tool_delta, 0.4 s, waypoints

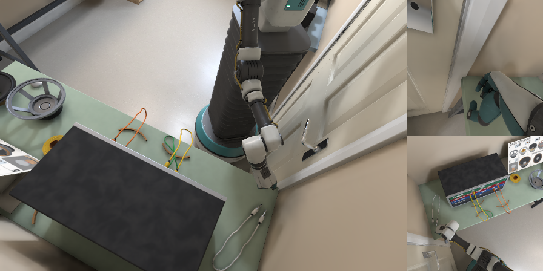R 353 794 223, 18 98 12, 54 0 -84, 13, tips 17 27 106, 17 67 108, 6 43 74, -10 40 66, -22 39 60. Base. Camera 1632, 11 88 46, 99 -12 0

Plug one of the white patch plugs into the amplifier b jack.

R503497497500500500501t500500500i500500499m500500500l500500499 B522490497
